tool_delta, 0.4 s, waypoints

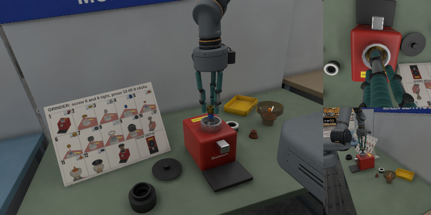R 128 320 613, 0 100 0, -45 0 -89, 32. Base. Camera 542, -5 44 90, 99 12 0

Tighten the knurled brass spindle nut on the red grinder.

R500499500500500437500 B500500500
